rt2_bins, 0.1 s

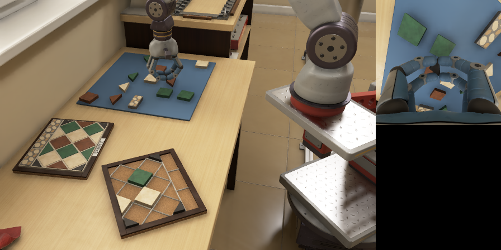R 638 -388 58, -1 0 -100, 98 -22 -1, 1, tips 19 -10 130, 18 7 130, -18 9 130, -18 -9 131. Base. Camera 1085 645 670, -37 -72 -59, -89 46 0

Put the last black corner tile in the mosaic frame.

0 137 137 128 128 128 146 255 128 128 128 128 128 128 128 128 128 128 128 128 128 128 128
